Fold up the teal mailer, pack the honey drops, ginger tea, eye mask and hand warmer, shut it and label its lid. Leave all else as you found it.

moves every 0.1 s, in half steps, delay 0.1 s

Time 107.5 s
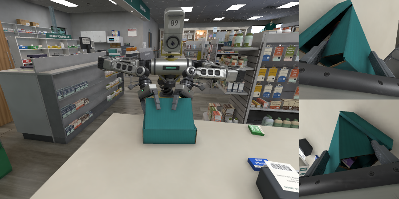C521 R507582418522583450441553561100e435528484 L542582417473584452435448445100e627542457

hold
R499506502502498501500
hold
hold
L506484501501524494503
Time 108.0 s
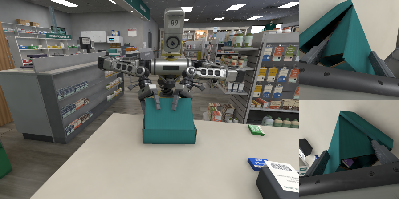C521 R507582418522584450441553561100e434529484 L542582417473584452435448445101e627542457

L513466504502546487506
L519454507500556487500
L521452508500558487503
L519454507500556487500
L516458508500556487500
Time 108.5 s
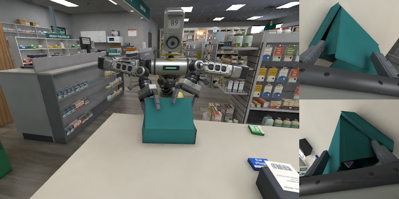C521 R507582418522584450441553561100e434529484 L545574418465587465414456475110e632538459

L511472510500558487500
L504484511500558487500e491490496
L497492510500558487500e480490490
L494496508500558487500e478490491
L493500510500558487500e470494488
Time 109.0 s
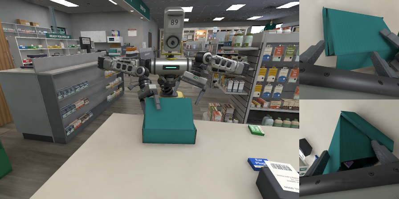C521 R507582418522584450441552561100e434529484 L547566421463592487410468530110e630534458

L495500511500558487500
R500502500501500503500 L496500509500556487500
L496500509500556487500
L496498509500558487500
L497500507498558486500
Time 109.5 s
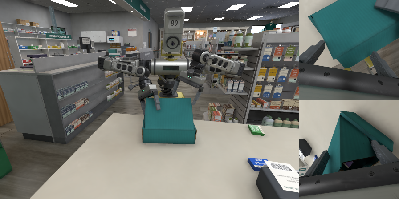C521 R507582418522584450441552562100e435529484 L546566424473596506436478573110e620533455

L497500507498558486500
L497498507500558487500
L497498505500556487500e461486494
L497500505500554487492e463474498
L498508504501546489500e473474500
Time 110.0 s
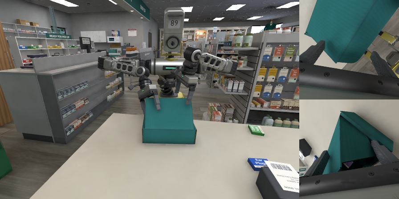C521 R507582418522584450441552562100e435528484 L545566425492599515482484597110e609529453

L499518502499536493487e482482500
L499524502500520496500e493494501
R496496498500500500508 L500524500
R478466490 L500516500
R459434474500500500505 L500506500
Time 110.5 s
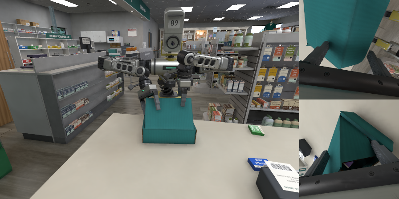C521 R506582418522584450441552562108e434528485 L545571426501599516503484599092e606528453

R460430445
R470450419503502499500
R476478406510516494500
R478500412512530488500
R486506447508522493500
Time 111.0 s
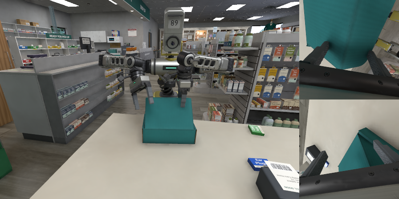C521 R497569399521586453448550569110e441526479 L545571426501599516502484599092e606528453

R495504482502508496500
hold
hold
hold
R517518470511528490495
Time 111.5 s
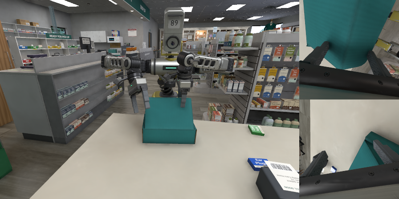C521 R496569394520586453454550573110e442526478 L545571426501599516502484599092e606528453

R535536441524554478492e577504446
R554544435531562473500
R562542441529564472500
R575544454525558476500 L501504498496500500500
R585546466520546481500 L500508496490500502500
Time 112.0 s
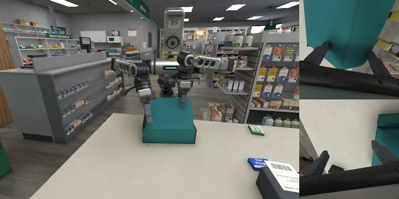C521 R508579380518592465506535594102e469531463 L545571426501599515502485599092e607528453

R580556481512528488500 L500510496488500501500
R563566495504512495500 L499510497489500499497
R539550506501504498500 L499510497489500499500
R523526513 L500510496487500500489
R508510511 L500514491471500501500
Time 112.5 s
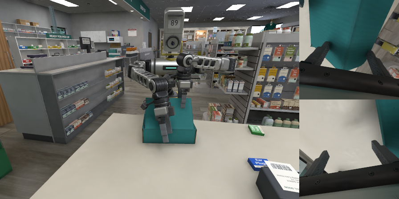C521 R525592378519593469525526593102e484538460 L545573425501600506502494600089e609528453

L501518489457500502490
L500516487455500501500
L500516487458500500490
L501522494453500502500
L502530501448500502494e513498504
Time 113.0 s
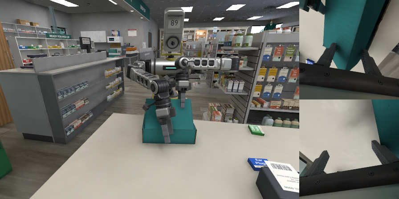C521 R526593379519593469525526593102e482538460 L545578422500594466503534594059e617527455

L502532505457500502500
L501528507471498500500
L501526507489498499500
L501522507504500500500
L500520509513500500500
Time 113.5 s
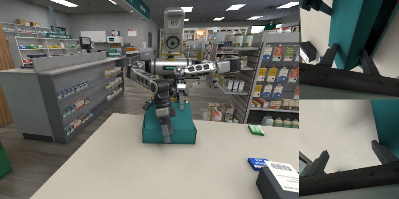C521 R526594379519593469525526593102e482538460 L545584424499581442502558581055e617529454

R498496499500500500496 L499518511518500500531
R479464497 L501520521525500499500
R456430499500500500486 L500522531529500499500
R436420514 L500518527527500500500
R422430529500500500484 L500524518522500500500
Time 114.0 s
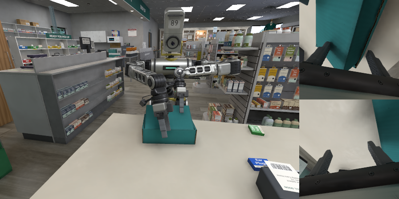C521 R521586379519593469525526593084e479534461 L545589429499590456502544590086e617531454

R414436536 L500530509521500499500
R417440540500500500492 L501530507521500499500
R431452533 L500528504516500499500
R450466525 L501526503
R474482512 L500516500504500500500
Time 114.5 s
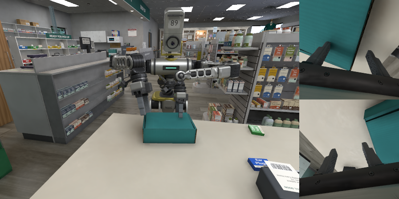C521 R498568389519593468525527593060e454524470 L545596432500596473503527596086e617536454

hold
hold
hold
hold
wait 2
R501502498
